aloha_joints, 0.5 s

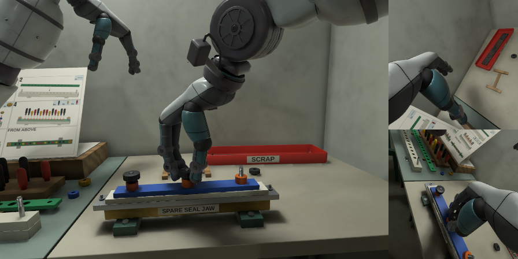R joints 141 35 -119 124 85 -31 14, 559 54 97, -1 -1 -100, 23 97 -1, 18, tips 21 37 153, 35 74 154, 10 76 154. L joints 80 45 -7 119 52 -116 28, 676 360 312, 0 0 -100, -100 0 0, 119, tips 21 14 152, 30 -130 154, 6 -130 154. Torso joints 356. Base. Camera 231 -173 242, 83 53 -17, 53 -85 -3
[1.398, 0.780, -0.119, 2.083, 0.903, -2.016, 0.482, 1.00, 0.021, 0.014, 0.152, 0.030, -0.130, 0.154, 0.006, -0.130, 0.154, 2.467, 0.614, -2.082, 2.167, 1.475, -0.539, 0.237, 0.15, 0.021, 0.037, 0.153, 0.035, 0.074, 0.154, 0.010, 0.076, 0.154, 0.356, 0.000, 0.000, 0.000]

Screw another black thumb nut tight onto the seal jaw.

[1.400, 0.781, -0.118, 2.082, 0.904, -2.017, 0.482, 1.00, 0.021, 0.013, 0.152, 0.030, -0.130, 0.154, 0.006, -0.130, 0.154, 2.372, 0.611, -1.962, 2.302, 0.914, -0.935, 1.201, 0.02, 0.026, 0.077, 0.135, 0.031, 0.055, 0.146, 0.008, 0.057, 0.145, 0.355, 0.000, 0.000, 0.000]
